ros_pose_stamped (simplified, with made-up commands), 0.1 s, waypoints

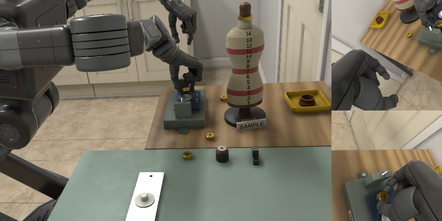R 465 34 60, 0 -1 -100, 73 68 -1, 8, tips 15 31 124, 16 64 125, 6 43 74, -10 40 66, -21 39 59. L 450 246 138, 0 0 -100, -86 51 0, 18, tips 15 -24 125, 16 -70 126, 6 -44 74, -10 -41 66, -22 -39 60. Base. Camera 559 -919 518, -15 86 -48, 99 11 -10
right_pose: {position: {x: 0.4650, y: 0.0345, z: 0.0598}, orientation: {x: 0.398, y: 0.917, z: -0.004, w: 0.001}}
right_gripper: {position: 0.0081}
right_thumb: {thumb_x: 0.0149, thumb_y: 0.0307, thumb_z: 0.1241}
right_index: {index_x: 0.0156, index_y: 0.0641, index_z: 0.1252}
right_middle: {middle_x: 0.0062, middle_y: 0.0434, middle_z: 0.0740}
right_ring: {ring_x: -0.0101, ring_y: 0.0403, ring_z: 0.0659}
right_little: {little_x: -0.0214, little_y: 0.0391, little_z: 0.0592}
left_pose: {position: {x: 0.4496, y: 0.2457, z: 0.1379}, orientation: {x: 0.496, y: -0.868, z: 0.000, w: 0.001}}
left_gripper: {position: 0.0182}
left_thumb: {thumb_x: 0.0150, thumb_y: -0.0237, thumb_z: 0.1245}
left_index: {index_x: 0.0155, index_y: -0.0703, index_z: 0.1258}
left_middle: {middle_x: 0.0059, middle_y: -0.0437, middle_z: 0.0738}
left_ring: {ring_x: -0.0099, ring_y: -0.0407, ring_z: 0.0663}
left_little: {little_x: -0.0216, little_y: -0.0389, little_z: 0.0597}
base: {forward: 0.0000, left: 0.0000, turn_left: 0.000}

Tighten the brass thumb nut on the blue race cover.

right_pose: {position: {x: 0.4648, y: 0.0345, z: 0.0598}, orientation: {x: 0.696, y: 0.718, z: -0.001, w: -0.001}}
right_gripper: {position: 0.0000}
right_thumb: {thumb_x: 0.0159, thumb_y: 0.0437, thumb_z: 0.1201}
right_index: {index_x: 0.0175, index_y: 0.0491, index_z: 0.1213}
right_middle: {middle_x: 0.0063, middle_y: 0.0435, middle_z: 0.0697}
right_ring: {ring_x: -0.0101, ring_y: 0.0403, ring_z: 0.0616}
right_little: {little_x: -0.0204, little_y: 0.0401, little_z: 0.0549}
left_pose: {position: {x: 0.4493, y: 0.2455, z: 0.1384}, orientation: {x: 0.493, y: -0.870, z: -0.003, w: 0.001}}
left_gripper: {position: 0.0186}
left_thumb: {thumb_x: 0.0151, thumb_y: -0.0237, thumb_z: 0.1245}
left_index: {index_x: 0.0154, index_y: -0.0698, index_z: 0.1258}
left_middle: {middle_x: 0.0058, middle_y: -0.0438, middle_z: 0.0741}
left_ring: {ring_x: -0.0100, ring_y: -0.0408, ring_z: 0.0663}
left_little: {little_x: -0.0213, little_y: -0.0389, little_z: 0.0597}
base: {forward: -0.0002, left: -0.0003, turn_left: 0.001}
